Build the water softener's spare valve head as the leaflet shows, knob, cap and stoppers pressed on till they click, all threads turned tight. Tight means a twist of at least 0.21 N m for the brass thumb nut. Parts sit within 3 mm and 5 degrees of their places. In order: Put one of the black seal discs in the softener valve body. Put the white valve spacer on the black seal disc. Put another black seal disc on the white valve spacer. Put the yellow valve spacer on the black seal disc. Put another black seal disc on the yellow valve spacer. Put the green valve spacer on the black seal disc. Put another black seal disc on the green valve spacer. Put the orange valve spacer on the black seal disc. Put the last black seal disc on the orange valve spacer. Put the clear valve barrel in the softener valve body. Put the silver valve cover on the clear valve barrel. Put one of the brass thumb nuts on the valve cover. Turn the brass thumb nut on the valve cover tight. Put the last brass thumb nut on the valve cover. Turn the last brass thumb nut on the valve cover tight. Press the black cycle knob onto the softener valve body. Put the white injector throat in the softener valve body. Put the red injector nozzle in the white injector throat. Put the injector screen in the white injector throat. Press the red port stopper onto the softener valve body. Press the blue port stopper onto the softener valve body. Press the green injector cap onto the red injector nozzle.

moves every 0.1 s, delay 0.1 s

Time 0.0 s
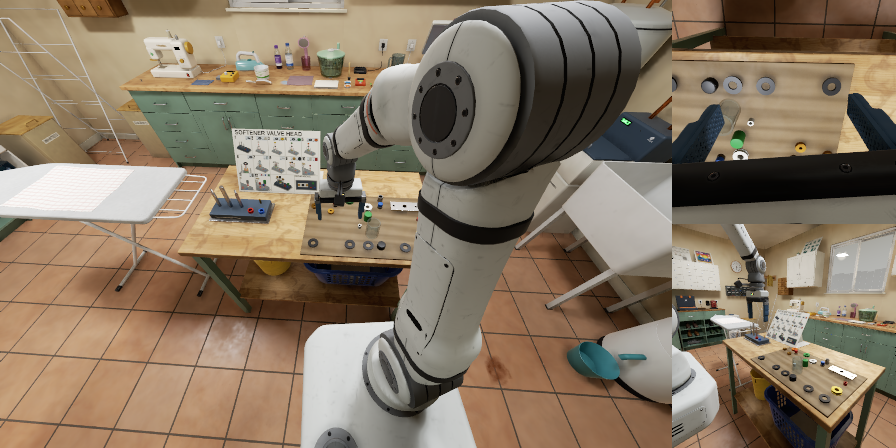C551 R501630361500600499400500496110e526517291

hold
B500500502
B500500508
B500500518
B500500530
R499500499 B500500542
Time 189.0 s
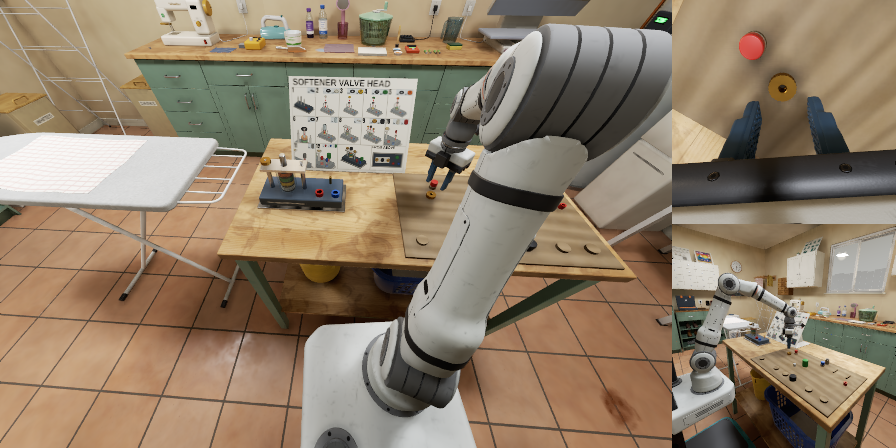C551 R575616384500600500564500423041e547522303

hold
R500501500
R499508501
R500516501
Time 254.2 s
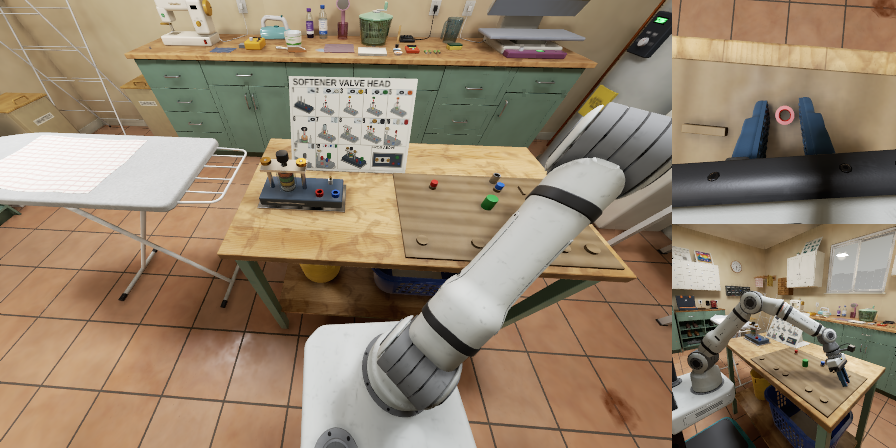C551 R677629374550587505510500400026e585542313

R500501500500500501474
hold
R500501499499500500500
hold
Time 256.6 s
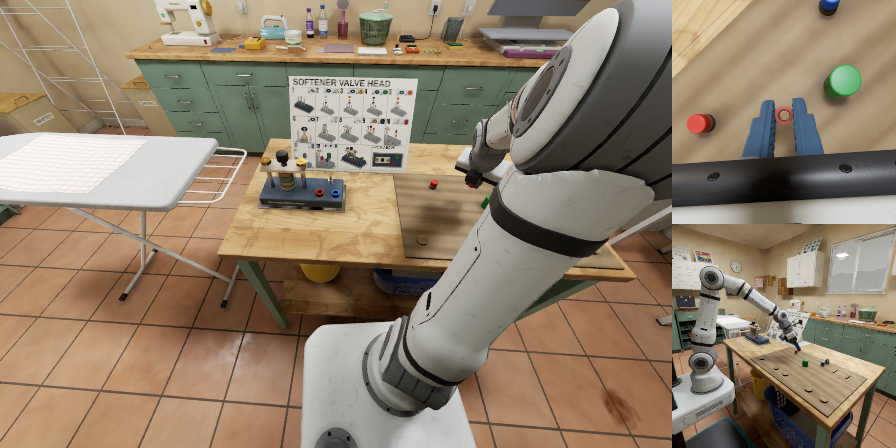C551 R598613381534587537575500433014e544517287

R443498505500485501500
R443497506500484500500
R443498506500484500500
R442498505500485501500
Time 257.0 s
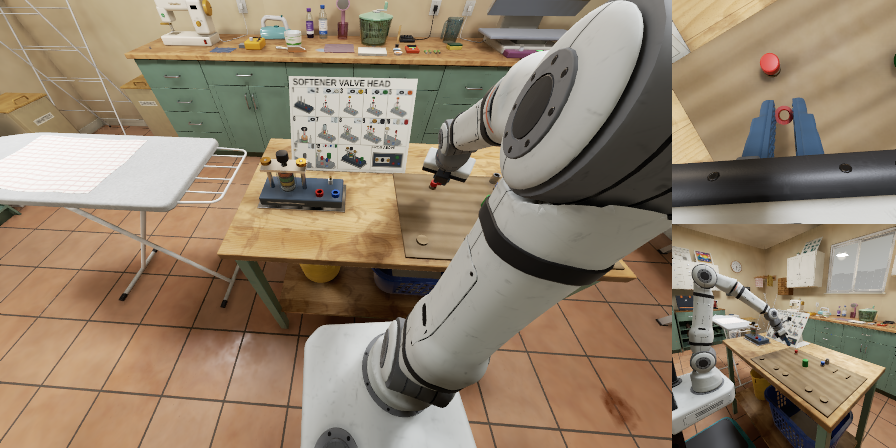C551 R573612383525586544588499452014e538515280

R442497505500485501500
R442498505500484501500
R442498505500484501500
R442497505500484501500
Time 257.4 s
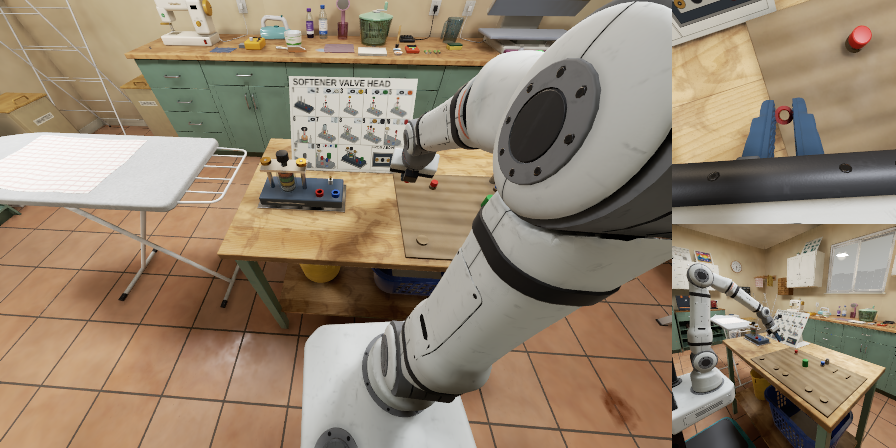C551 R552611384516587548595499470014e535515276

R444497505500483501500
R447498505500482501500
R447498505500483501500
R445497505500486501500
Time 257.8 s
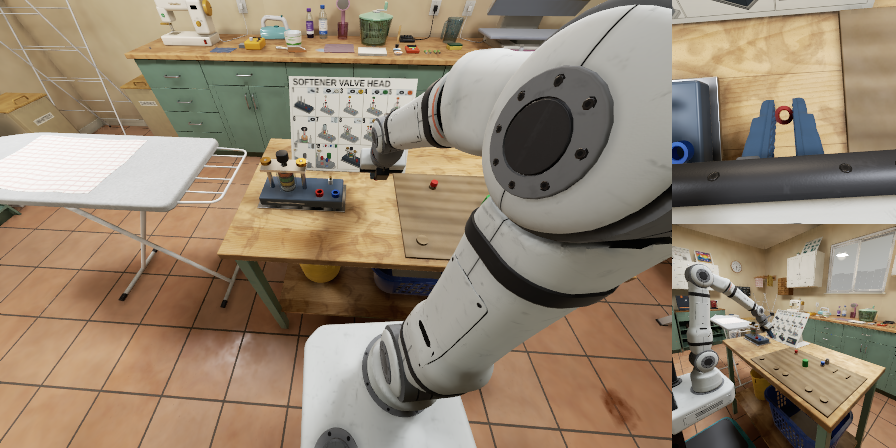C551 R526610386502587550600500498014e534515276

R444496504500488500500
R445496504500488500500
R453497503499489501500
R465498503499492501500
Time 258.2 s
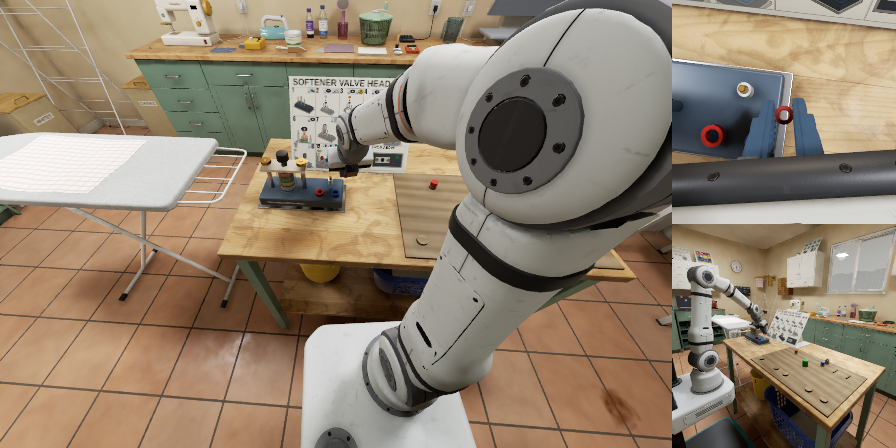C551 R503609387493587549599499516014e531515279

R478498502500495501500
R489499502
R497499501500499500500
R499500500500499500500
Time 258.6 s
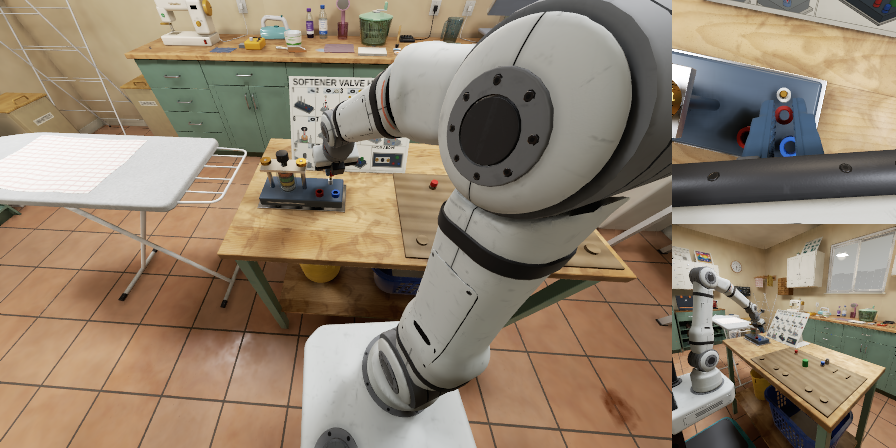C551 R494608388489587548598500522014e529515282

R500500500
hold
hold
hold
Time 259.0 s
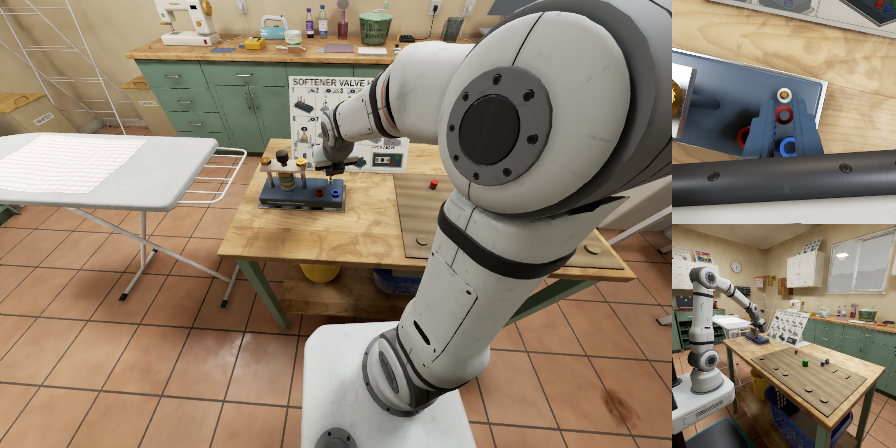C551 R494608388489587548597500523014e529515282

R498504508
R497508515
R497512514
R498512508
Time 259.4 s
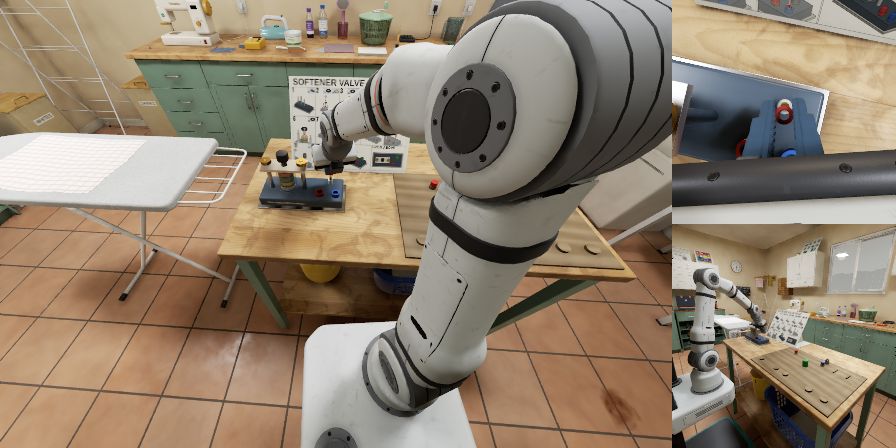C551 R494610391489587548597500523014e528516285

R499511503
R500509501
R500509500
R500509500
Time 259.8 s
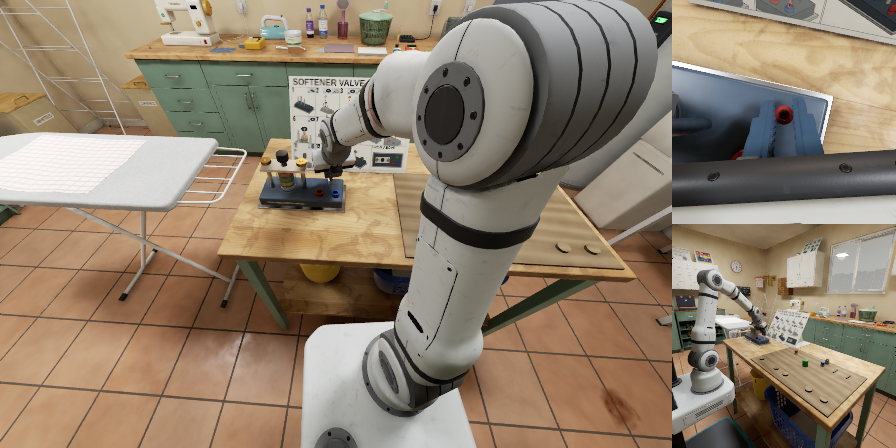C551 R493615393489587548597500523014e527517289

hold
R500501500
hold
hold
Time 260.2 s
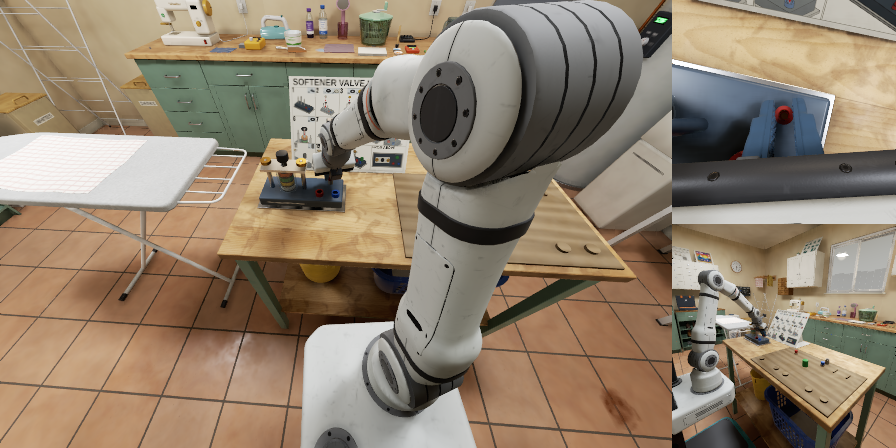C551 R493617393489587548597500523014e526517291

R500500500500500500520
hold
hold
hold
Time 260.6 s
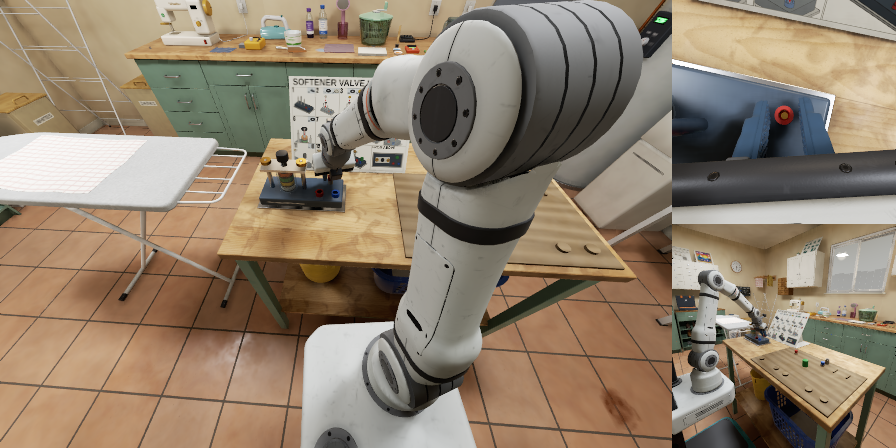C551 R493617393489587548597500523030e526517290

hold
hold
R501495496
R503486489
